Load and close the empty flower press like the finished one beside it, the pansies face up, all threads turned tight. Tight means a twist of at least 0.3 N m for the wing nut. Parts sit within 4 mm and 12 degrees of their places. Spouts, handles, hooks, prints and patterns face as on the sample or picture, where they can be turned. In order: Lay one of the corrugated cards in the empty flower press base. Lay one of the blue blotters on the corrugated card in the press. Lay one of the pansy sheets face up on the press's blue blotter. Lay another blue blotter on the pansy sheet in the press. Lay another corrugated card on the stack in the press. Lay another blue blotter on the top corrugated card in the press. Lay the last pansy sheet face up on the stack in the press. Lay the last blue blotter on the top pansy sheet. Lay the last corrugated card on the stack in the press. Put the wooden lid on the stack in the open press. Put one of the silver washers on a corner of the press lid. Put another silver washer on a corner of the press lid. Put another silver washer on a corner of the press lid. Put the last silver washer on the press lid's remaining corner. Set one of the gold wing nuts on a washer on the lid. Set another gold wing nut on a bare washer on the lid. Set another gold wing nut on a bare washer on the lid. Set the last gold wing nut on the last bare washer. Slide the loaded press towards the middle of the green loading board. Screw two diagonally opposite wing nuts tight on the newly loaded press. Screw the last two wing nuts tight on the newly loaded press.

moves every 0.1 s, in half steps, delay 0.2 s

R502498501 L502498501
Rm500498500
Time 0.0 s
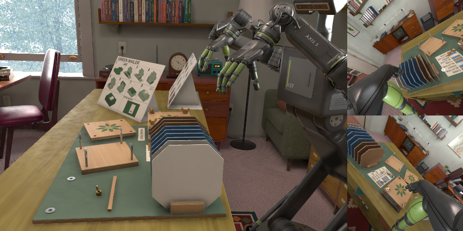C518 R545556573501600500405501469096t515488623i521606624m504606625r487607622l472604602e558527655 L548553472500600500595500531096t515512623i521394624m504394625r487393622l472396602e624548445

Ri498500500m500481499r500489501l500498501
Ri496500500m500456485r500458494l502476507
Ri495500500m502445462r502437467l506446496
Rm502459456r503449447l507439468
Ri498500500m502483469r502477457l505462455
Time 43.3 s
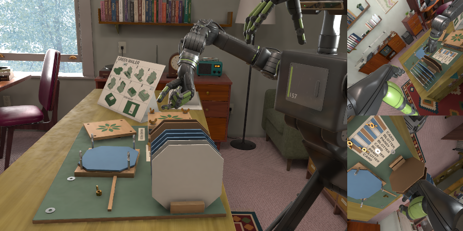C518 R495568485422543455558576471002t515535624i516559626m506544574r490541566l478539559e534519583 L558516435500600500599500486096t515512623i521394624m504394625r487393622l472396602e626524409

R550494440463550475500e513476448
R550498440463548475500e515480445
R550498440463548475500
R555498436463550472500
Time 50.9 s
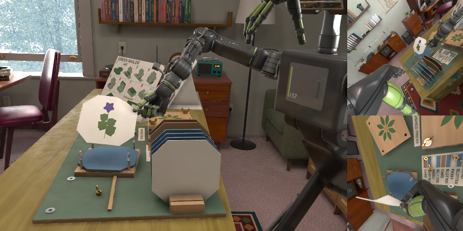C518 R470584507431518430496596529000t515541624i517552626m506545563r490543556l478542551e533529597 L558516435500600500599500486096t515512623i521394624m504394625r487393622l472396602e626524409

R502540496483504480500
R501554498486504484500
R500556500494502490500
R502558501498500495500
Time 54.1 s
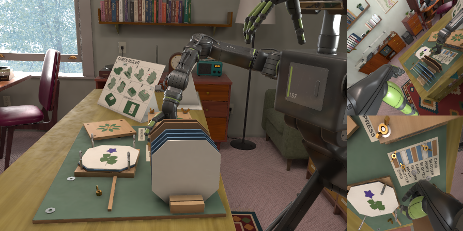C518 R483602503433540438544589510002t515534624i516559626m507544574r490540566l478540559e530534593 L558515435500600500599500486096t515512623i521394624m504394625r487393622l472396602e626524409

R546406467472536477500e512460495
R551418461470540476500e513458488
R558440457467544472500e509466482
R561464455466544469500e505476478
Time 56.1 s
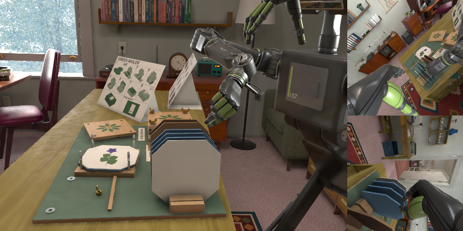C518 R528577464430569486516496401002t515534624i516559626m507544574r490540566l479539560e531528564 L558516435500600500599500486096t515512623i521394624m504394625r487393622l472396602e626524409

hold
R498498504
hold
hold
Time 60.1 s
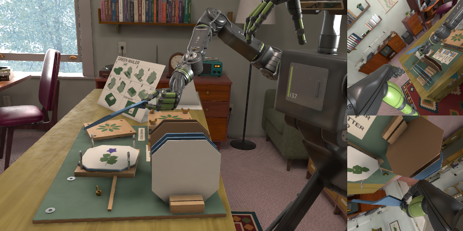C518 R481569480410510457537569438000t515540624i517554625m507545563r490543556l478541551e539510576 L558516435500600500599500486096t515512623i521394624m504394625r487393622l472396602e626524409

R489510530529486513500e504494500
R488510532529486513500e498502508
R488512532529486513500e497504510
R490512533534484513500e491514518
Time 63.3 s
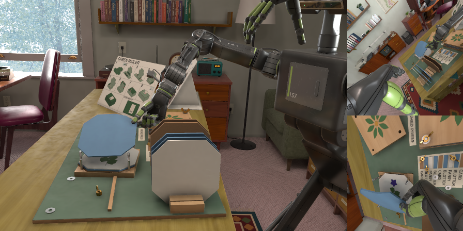C518 R470597505434529430507594532000t517540624i517554625m507545563r490543556l478541551e530533592 L558516435500600500599500486096t515512623i521394624m504394625r487393622l472396602e626524409

R501530503496502489500
R500528504497502487500
R502526505498502486500
R502526505497502485500
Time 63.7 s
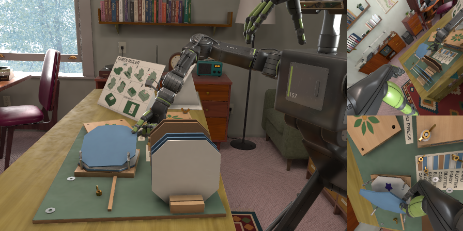C518 R470604506436532430513594531000t517540624i517554625m507545563r490543556l478541551e530536591 L558516435500600500599500486096t515512623i521394624m504394625r487393622l472396602e626524409

R501526503496502487500
R501526503497502487500
R501526503497502487500
R503520504496502489500t502514495i501486494
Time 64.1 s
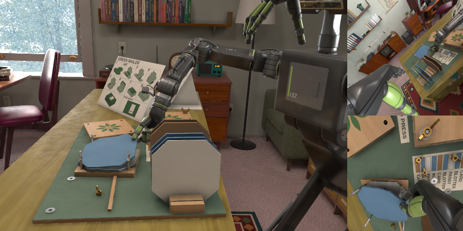C518 R469611507438538431525593528000t517540624i517554625m507545563r490543556l478541551e529541591 L558516435500600500599500486096t515512623i521394624m504394625r487393622l472396602e626524409

Rt500502499i500497499
R504496502t501498500i501502500
R508494502t501496500i501504500
R513498500
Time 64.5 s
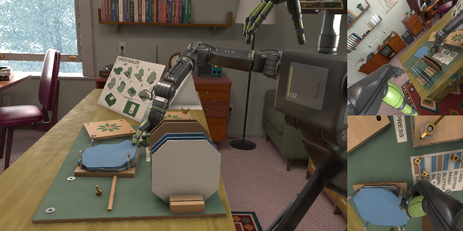C518 R470614507440539431530592526000t516538624i517555626m507545563r490543556l478541551e528543591 L558516435500600500599500486096t515512623i521394624m504394625r487393622l472396602e626524409

R520504501e501492498
R526506502t499499500i499501500m500500502r500499502l500499502
R535506502t499499500i499501500m500499507r500498506l500498505
R533504501m500499505r500499505l500499504
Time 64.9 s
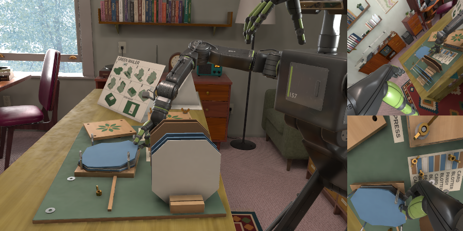C518 R473615507440539431530592526001t517536624i517558625m507545563r490543556l478541551e529542591 L558516435500600500599500486096t515512623i521394624m504394625r487393622l472396602e626524409

Rt499499500m500499507r500499503
R506498501i499500500m500500505r500498503l500500502
Rm500500505r500498504
hold
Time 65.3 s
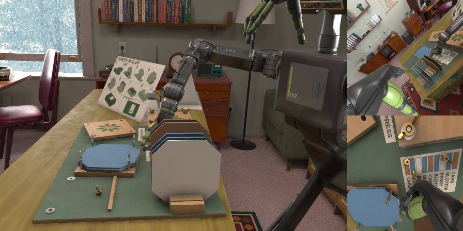C518 R478615507440539431530592526002t516535624i516559625m507544571r490541562l478540556e529541593 L558516435500600500599500486096t515512623i521394624m504394625r487393622l472396602e626524409

R508484497496504495500l501500502
R524446492485518486500r500501501l501499503
R535412489477530479500r500501501l500500502e511466522
R540398487473536477500l500500501e514458521
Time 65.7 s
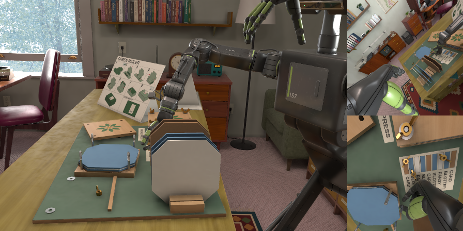C518 R479613507439539432533592523002t515535624i516559625m507544574r490539565l479540558e529540593 L558516435500600500599500486096t515512623i521394624m504394625r487393622l472396602e626524409

R541398485472536475500e515460519
R541400485472536475500
R539404484472536475500
R542412483471538474500
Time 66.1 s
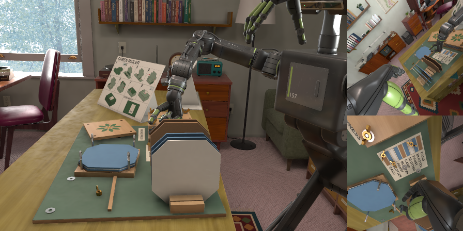C518 R486592504429539441551586494002t515535624i516559625m507544574r490540566l478539559e532532598 L558516435500600500599500486096t515512623i521394624m504394625r487393622l472396602e626524409

R545426482469542473500
R548450482468542470500e510474503
R548472482466544469500e509478500
R546488481466544469500
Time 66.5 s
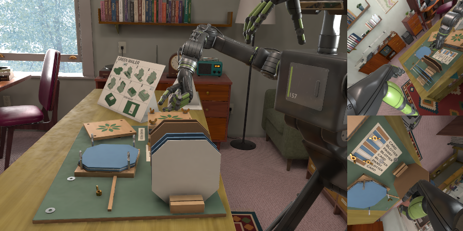C518 R496574500421543457561566455002t515535624i516559625m507544574r490540566l479539559e536525601 L558516435500600500599500486096t515512623i521394624m504394625r487393622l472396602e626524409

R548496482466544469500
R547496483465544471500
R548496482465546471500
R550496481464546468500
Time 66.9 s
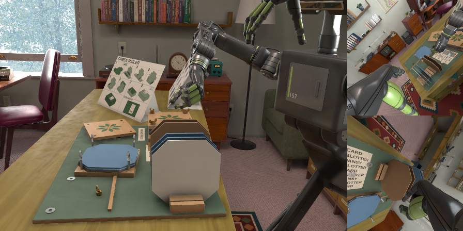C518 R506573496420552471552538423002t515535624i516559625m507544574r490540566l479539559e537523601 L558516435500600500599500486096t515512623i521394624m504394625r487393622l472396602e626524409

R561496477466544469500
R577498472468542470500
R577502467471536474500
R547518470478526482500
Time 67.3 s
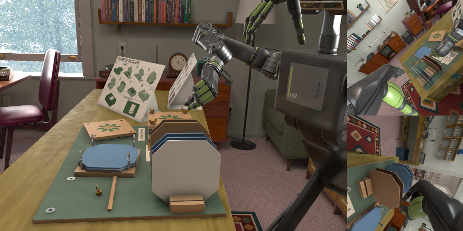C518 R517573492424563482532511406002t515535624i516559625m507544574r490540566l479539559e535525598 L558516435500600500599500486096t515512623i521394624m504394625r487393622l472396602e626524409

R521526477488516489500
R505516489494508495500
hold
hold
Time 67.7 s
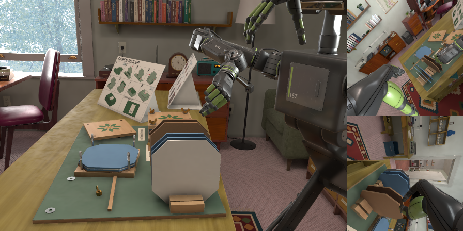C518 R526577486430570485515494401002t515535624i516559625m507544574r490540566l479539559e531530588 L558516435500600500599500486096t515512623i521394624m504394625r487393622l472396602e626524409

hold
hold
hold
R501500503
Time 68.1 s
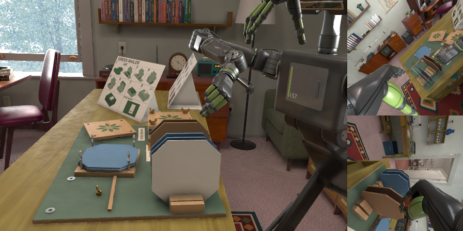C518 R526577486430570485515494401002t515535624i516559625m507544574r490540566l479539559e531530588 L558516435500600500599500486096t515512623i521394624m504394625r487393622l472396602e626524409

hold
R501500503
hold
R501498503
R501498503
R491508500
R478520495501500498500
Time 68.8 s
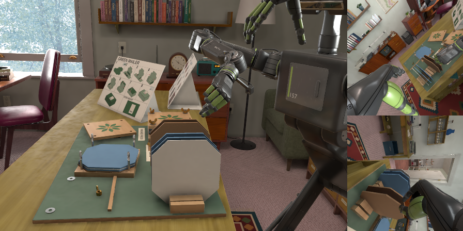C518 R526577487430570485515494401002t515535624i516559625m507544574r490540566l479539559e531531588 L558516435500600500599500486096t515512623i521394624m504394625r487393622l472396602e626524409

R473526495
R476524494t500502500i501497500
R486516497t500504500i501495500
R493506501
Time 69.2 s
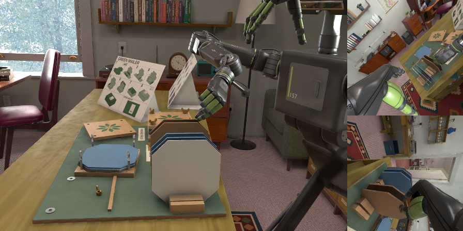C518 R521582486430570486515495401002t515535624i516559625m507544574r490540566l479539559e530534588 L558516435500600500599500486096t515512623i521394624m504394625r487393622l472396602e626524409

Rt499504500i500495500
Rt500501499i500497499
Rt501510496i502488495m500500499r500500499l500500499
Rt503519492i504481491m500500497r500500497l501500497
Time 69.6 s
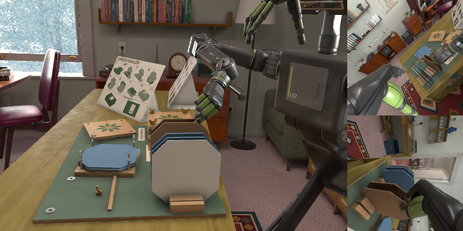C518 R520583485430570485515495401000t515538624i516555626m507544574r490540566l479539559e529535588 L558516435500600500599500486096t515512623i521394624m504394625r487393622l472396602e626524409

R502496501t503523490i504478489
R496476500500500504500i504479490m500500497r500500497
R487452500499500511500m500500497r500500497l500500498e507470504
R475442501498500517500t502521491m500500497l500500498
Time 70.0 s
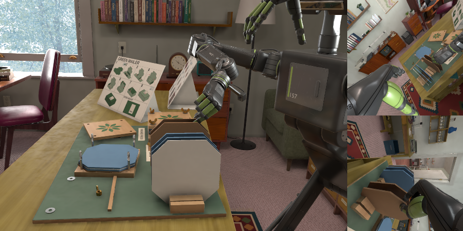C518 R519583485430570485515495401000t515539623i517553625m507544571r490540563l479539557e530534588 L558516435500600500599500486096t515512623i521394624m504394625r487393622l472396602e626524409

R462446499497500523500m500500497r500500497l500501498
R450458497496500529500m500500497r500500497l501501498
R439472496496500534500
R435482496497500537500t504521491m500500497r500501498l500501498
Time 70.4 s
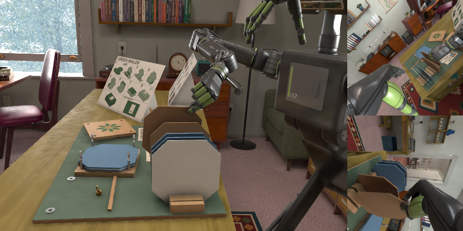C518 R512572484421559484516495401000t515539623i517553625m507544567r490540560l479540554e531530589 L558516435500600500599500486096t515512623i521394624m504394625r487393622l472396602e626524409

R435488496497500537500
R437490500499498538500e496518500
R441492501504496536500m500501498r499501499l500501499e496516503
R449496508512490533500e500506504
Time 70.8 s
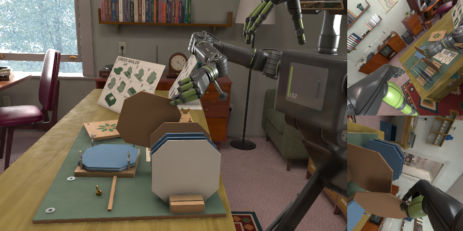C518 R499568483409539483517497401000t515539623i517553625m507544564r491541558l479541552e530534589 L558516435500600500599500486096t515512623i521394624m504394625r487393622l472396602e626524409

R460504513521486529500e503498513
R470508519528484523500r500501499l500500499e506484514
R481512520533482519500e510470512
R485512521534482517500e513458509
